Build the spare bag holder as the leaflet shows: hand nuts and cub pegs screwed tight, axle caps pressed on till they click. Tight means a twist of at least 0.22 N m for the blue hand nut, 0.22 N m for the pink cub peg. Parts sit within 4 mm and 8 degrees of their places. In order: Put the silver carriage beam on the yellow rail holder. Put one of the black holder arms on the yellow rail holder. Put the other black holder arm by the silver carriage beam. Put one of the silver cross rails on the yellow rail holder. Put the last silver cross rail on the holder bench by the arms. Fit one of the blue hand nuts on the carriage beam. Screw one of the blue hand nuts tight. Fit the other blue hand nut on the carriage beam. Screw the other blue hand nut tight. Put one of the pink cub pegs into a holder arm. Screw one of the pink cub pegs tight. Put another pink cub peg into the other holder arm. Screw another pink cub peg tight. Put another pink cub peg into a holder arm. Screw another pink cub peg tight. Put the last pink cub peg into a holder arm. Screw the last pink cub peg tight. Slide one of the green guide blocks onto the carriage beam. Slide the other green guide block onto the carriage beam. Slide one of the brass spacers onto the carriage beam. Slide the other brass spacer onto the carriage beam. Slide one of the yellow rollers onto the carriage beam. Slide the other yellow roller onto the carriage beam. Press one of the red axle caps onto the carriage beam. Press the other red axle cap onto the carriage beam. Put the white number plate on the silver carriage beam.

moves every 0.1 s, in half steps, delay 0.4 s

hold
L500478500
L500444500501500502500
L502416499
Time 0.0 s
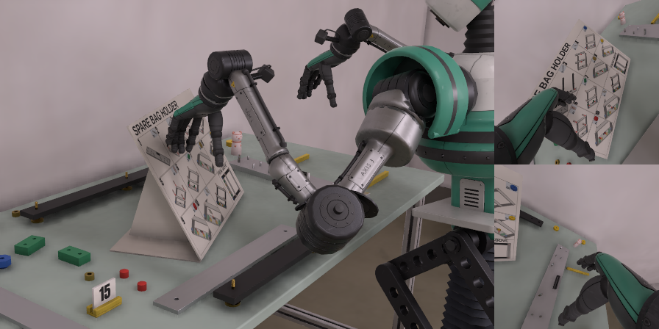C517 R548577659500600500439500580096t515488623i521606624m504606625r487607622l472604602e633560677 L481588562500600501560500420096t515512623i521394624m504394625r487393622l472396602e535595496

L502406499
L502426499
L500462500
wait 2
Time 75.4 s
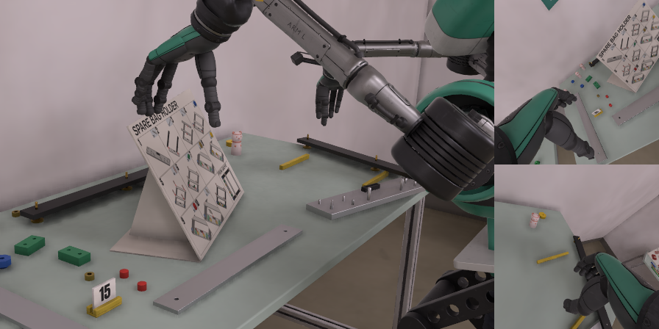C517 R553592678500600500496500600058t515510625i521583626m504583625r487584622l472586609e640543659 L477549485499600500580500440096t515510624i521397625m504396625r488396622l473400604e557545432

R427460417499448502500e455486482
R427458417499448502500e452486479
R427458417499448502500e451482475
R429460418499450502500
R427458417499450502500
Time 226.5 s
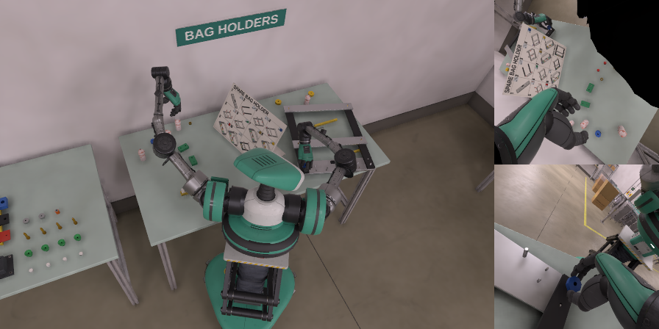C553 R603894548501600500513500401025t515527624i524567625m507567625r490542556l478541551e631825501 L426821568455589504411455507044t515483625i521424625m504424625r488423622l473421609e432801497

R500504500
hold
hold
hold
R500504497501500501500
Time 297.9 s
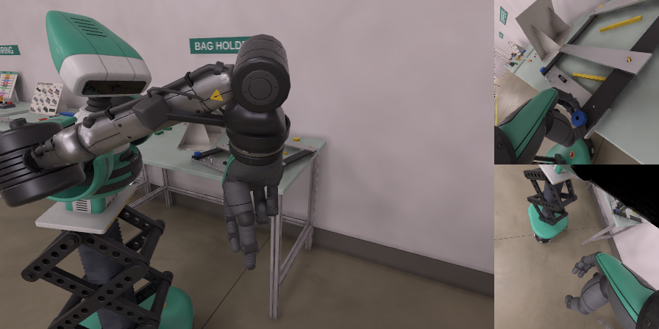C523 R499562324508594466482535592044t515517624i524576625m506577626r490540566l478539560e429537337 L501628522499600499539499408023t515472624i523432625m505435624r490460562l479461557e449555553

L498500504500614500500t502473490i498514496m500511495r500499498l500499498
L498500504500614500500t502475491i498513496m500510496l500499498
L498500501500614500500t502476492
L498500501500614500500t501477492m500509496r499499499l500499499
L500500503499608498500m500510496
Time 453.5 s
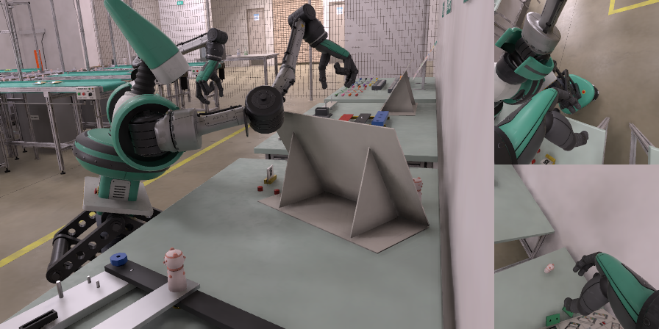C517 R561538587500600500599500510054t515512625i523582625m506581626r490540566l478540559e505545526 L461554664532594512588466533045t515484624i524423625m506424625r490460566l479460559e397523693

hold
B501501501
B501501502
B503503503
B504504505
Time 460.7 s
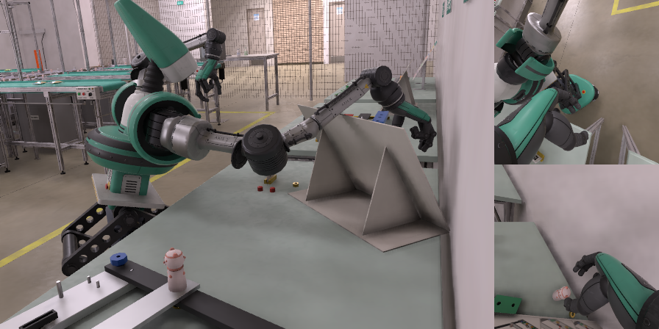C517 R600576533502600502599497515054t515512625i523582625m506581626r490540566l478540559e503564501 L459554679531594514586466539045t515484624i524423625m506424625r490460566l479460559e393524705

R515550474
R514562478
R511576483
R511512494501500503500 L514500493
hold
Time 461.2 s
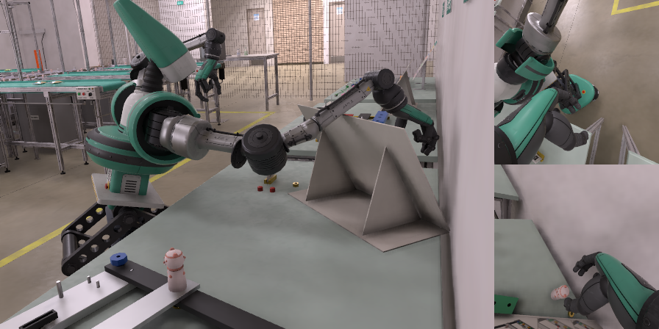C517 R601578531502600501599498514054t515512625i523582625m506581626r490540566l478540559e503564501 L458554679531594514586466539045t515484624i524423625m506424625r490460566l479460559e392524704

R511506494501500503500
hold
hold
R509510495
R505502493500500500500
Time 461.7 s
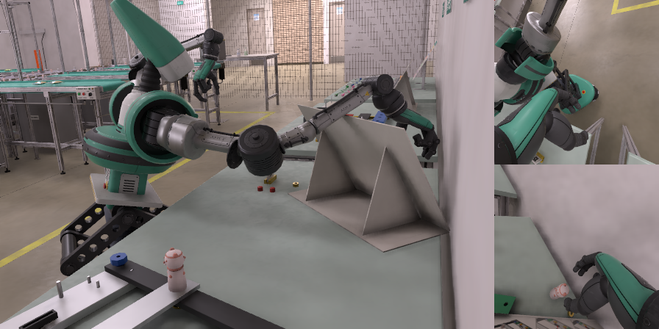C517 R601580530504600501599496514054t515512625i523582625m506581626r490540566l478540559e502566500 L457554680532594514585465539045t515484624i524423625m506424625r490460566l479460559e392524705

R500498494
R497494492
R498494495501500503500
R499496497
hold
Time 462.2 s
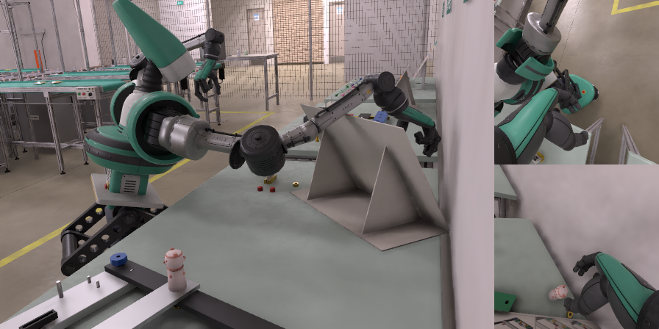C517 R602578529504600501599496514054t515512625i523582625m506581626r490540566l478540559e503565501 L458554679531594514586466539045t515484624i524423625m506424625r490460566l479460559e392524705

hold
R504520500499502502500
R508542497498502506500
R508562497
R505580498
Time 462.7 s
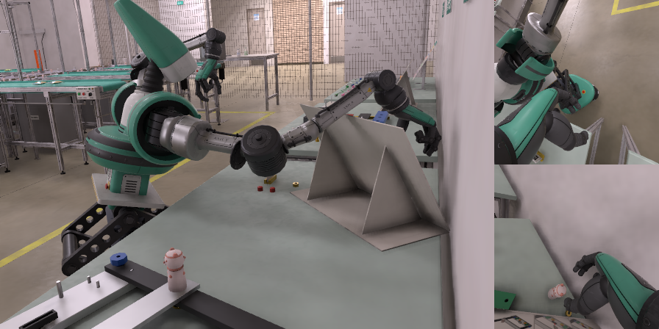C517 R601578529503600502599497514054t515512625i523582625m506581626r490540566l478540559e502565500 L459553679531594514586466539045t515484624i524423625m506424625r490460566l479460559e393524704

R510510498499500502500 L510500496
R514494497501500503500 L518500494
hold
hold
hold
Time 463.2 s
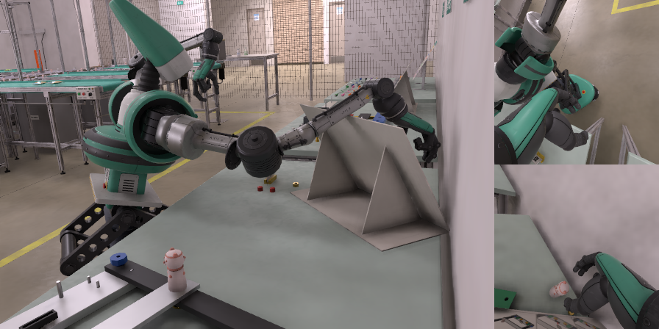C517 R601583528503600501599497513054t515512625i523582625m506581626r490540566l478540559e502566500 L457554679532594514585465539045t515484624i524423625m506424625r490460566l479460559e392523704

R507506494500500500500
R504500495
R500496494
R496492494
R495492496
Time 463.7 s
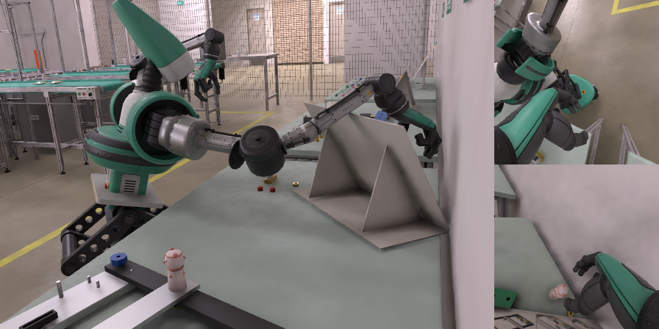C517 R602579529503600502599496513054t515512625i523582625m506581626r490540566l478540559e503566501 L458553679532594514586466539045t515484624i524423625m506424625r490460566l479460559e392524705

hold
hold
hold
hold
R504520502498500504500
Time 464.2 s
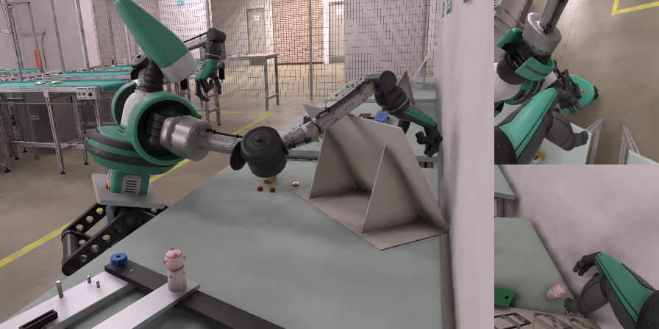C517 R602578528503600502599497513054t515512625i523582625m506581626r490540566l478540559e502565500 L459553679531594514586466539045t515484624i524423625m506424625r490460566l479460559e393524704

R508542501496500505500
R507560503
R506576502
R507580503
R512506498502500501500 L514500497
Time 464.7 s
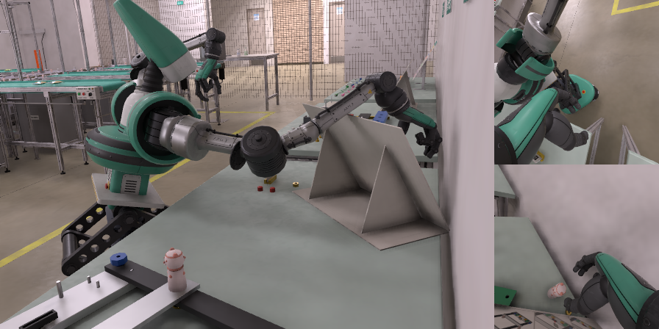C517 R602580528503600501599497513054t515512625i523582625m506581626r490540566l478540559e503565500 L458553679531594514586466539045t515484624i524423625m506424625r490460566l479460559e392523704

hold
hold
hold
hold
R504502495
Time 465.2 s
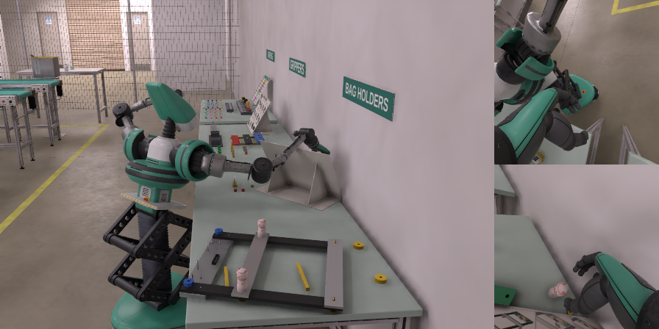C518 R593675801503600503582496557054t515512625i523582625m506581626r490540566l478540559e518660730 L396648868522594527558466574045t515484624i524423625m506424625r490460566l479460559e327618861

R503496495
R500492494500500500500
R498492494
hold
hold
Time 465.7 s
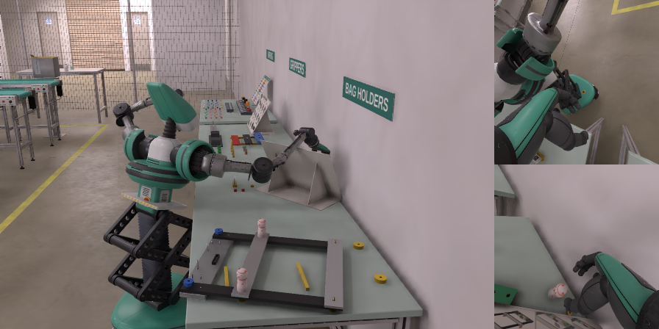C518 R594674801502600503582496557054t515512625i523582625m506581626r490540566l478540559e518660730 L397647868521594527558466574045t515484624i524423625m506424625r490460566l479460559e327618861

hold
hold
R504520505497500503500
R506540508495500504500
R505556509495500504500
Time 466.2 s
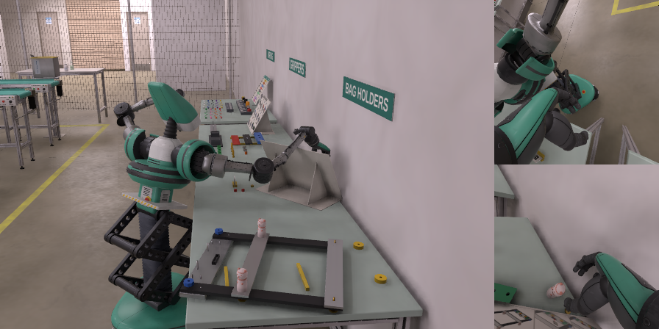C518 R593672800503600503582496557054t515512625i523582625m506581626r490540566l478540559e518660729 L397647868521594527558466574045t515484624i524423625m506424625r490460566l479460559e327617861

R502572506
R505574506
R511506504501500502500
R511498501
hold
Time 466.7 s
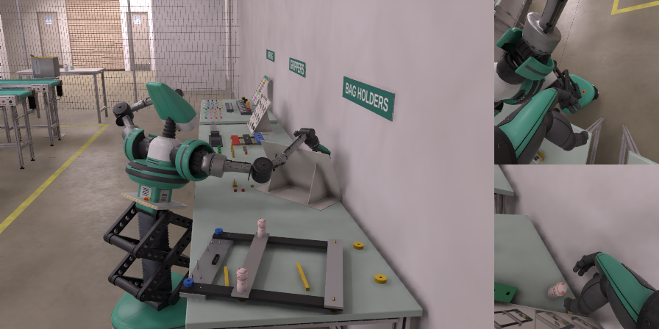C518 R594676800502600502582497557054t515512625i523582625m506581626r490540566l478540559e518660730 L396647868522594527558465573045t515484624i524423625m506424625r490460566l479460559e327617861

hold
hold
R506504498500500500500 L510498499
R505498496
R502494493
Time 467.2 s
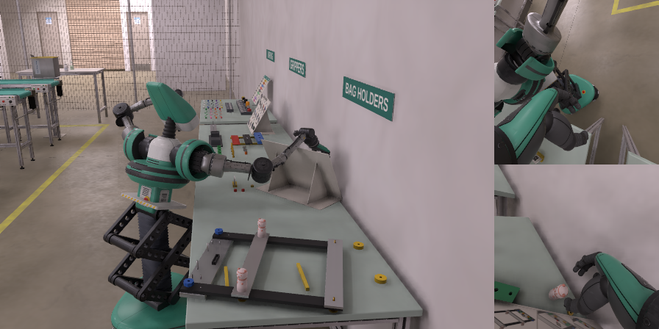C518 R594675801503600503582496557054t515512625i523582625m506581626r490540566l478540559e518661731 L396648869522594527558466574045t515484624i524423625m506424625r490460566l479460559e327618861

R499492493500500503500
hold
hold
hold
hold
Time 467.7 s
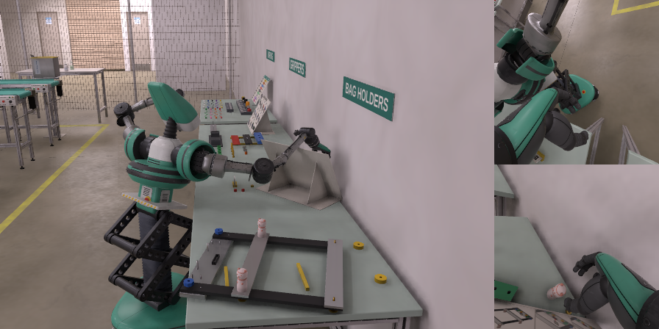C518 R594674800503600503582496557054t515512625i523582625m506581626r490540566l478540559e518660730 L398647869521594527558466574045t515484624i524423625m506424625r490460566l479460559e327617861

R499490498497500503500
R496478498494500502500
R492460496
R489446493
R487426490498500501500
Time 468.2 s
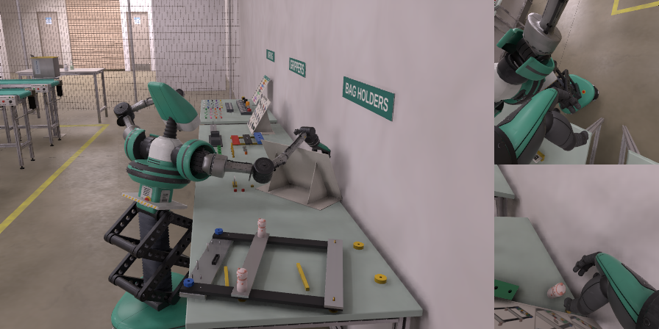C518 R594673800502600503582497557054t515512625i523582625m506581626r490540566l478540559e518660730 L398647869521594527558466574045t515484624i524423625m506424625r490460566l479460559e327617861

R483410489
R480398488
R477394488
R478394487
R480402488
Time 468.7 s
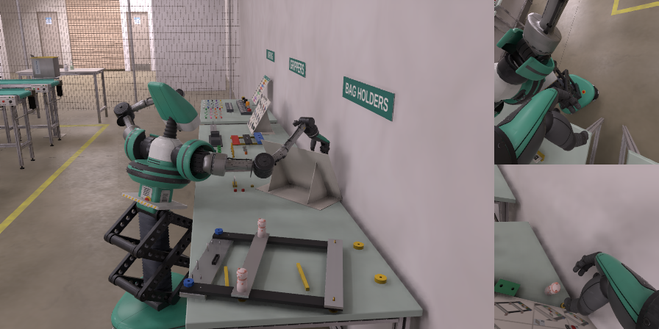C518 R591659798500600500582499557054t515512625i523582625m506581626r490540566l478540559e519655733 L398647868521594527558466574045t515484624i524423625m506424625r490460566l479460559e327617861

R485418492
R488438495
R492460496
R495476497
R497488497
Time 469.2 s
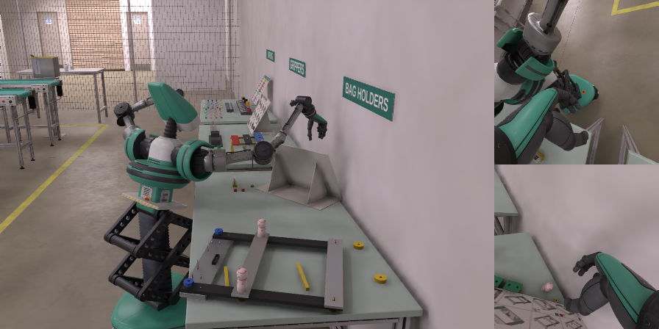C518 R586633795500600501582499557054t515512625i523582625m506581626r490540566l478540559e518642739 L397647869521594527558466574045t515484624i524423625m506424625r490460566l479460559e327617861

hold
hold
hold
hold
R502500499
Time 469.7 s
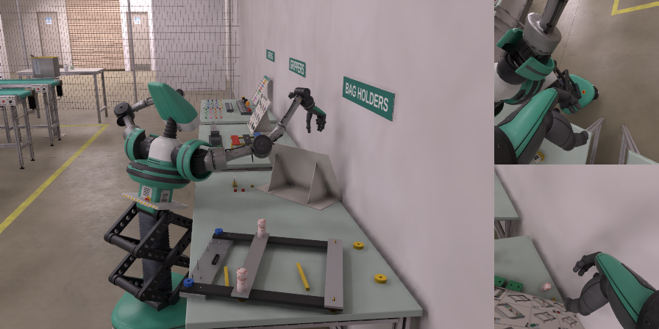C518 R584625794500600500582500557054t515512625i523582625m506581626r490540566l478540559e517635742 L398647869521594527558466574045t515484624i524423625m506424625r490460566l479460559e327617861

hold
R502500499
R500500500
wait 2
R500500500 Li500499501m500499501
Lt500507501i500492501m500495501r500501505l500501501
Lt500517502i499483502m499485502r499499525l501504513
Lt500524500i498476499m498477501r496473550l499491538
Lt500521497i497484498m498477499r497442548l493458547
Li498490497m499485498r499442527l491437528
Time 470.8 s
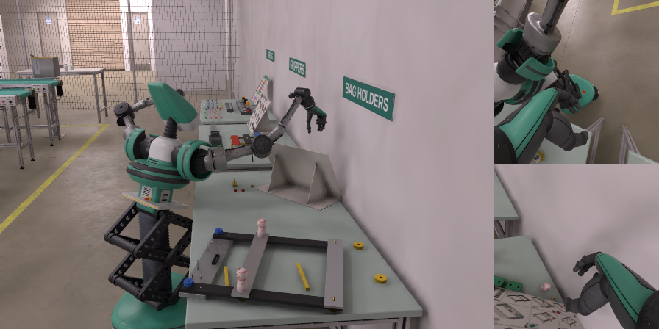C518 R585626794501600500582499557054t515512625i523582625m506581626r490540566l478540559e517635742 L398647869521594527558466574047t515484624i524422626m506423625r490460566l479461559e327617861

Lr501467506l495450505
Lr501484498l499474493
Lr500491498l500490495
Ll500495497
hold
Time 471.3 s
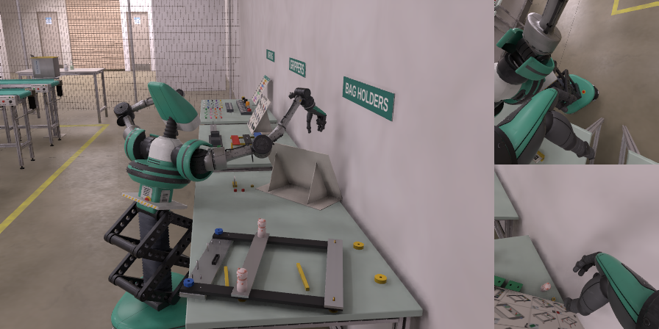C518 R585626794501600500582499557054t515512625i523582625m506581626r490540566l478540559e517635742 L398647869521594527558466574096t515511623i521397625m504395625r487405624l472412609e327617861

L503500497500498500500t500492501i500502500m500503500r500502500l500503502
L516504491503486497500t500486501i500508500m500509500r500508500l500509504
L535508486506472495500t500484501i500510500m500513500r500512500l500510505e516496507
L562512477503452497500t500486500i500508499m500512500r500511500l500508503e540496519
L584516469497436500500t500486500i500509499m500512500r500512500l500508502e562494527
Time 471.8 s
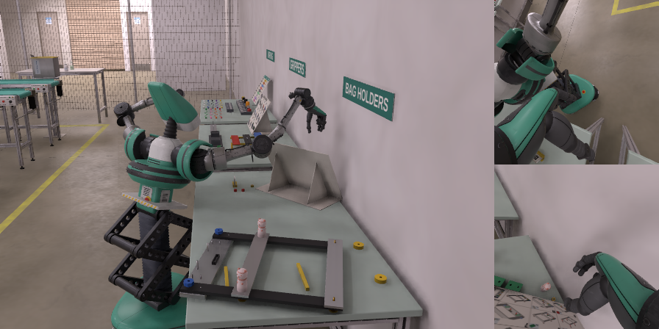C518 R585626794501600500582499557054t515512625i523582625m506581626r490540566l478540559e517635742 L398647868521594527558466574096t515510623i521397625m504394625r488394622l472399604e327617861

L597520466491428502500t500488500i500512500m500512500r500512500l500511501e574496529
L599520466488426502500t500495500i500513500m500512500r500512500l500506500e573504527
L596520468482426500500t500497500i500506500m500506500r500510500l500504500e563506522
L595518470472426495500t500498500i500505500m500505500r500505500l500503500e548504514
L593516471468426490500t500497500i500502500m500501500r500503500
